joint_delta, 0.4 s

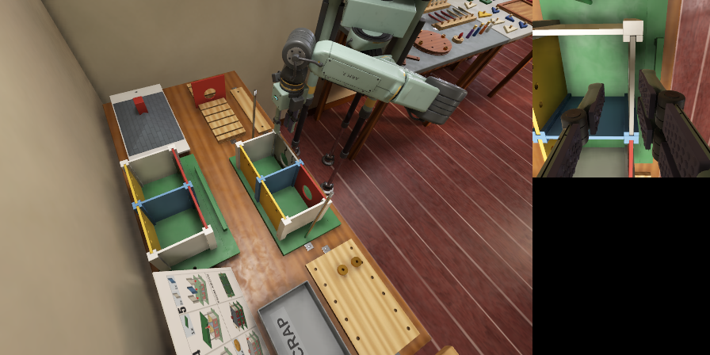R joints -32 106 70 120 67 98 47, 556 -202 203, 2 -1 -100, -66 75 -2, 30. Torso joints 610. Base. Camera 1119 -164 771, -54 -7 -84, -23 97 7

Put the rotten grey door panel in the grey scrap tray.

R491483525530513487489500 B500500500
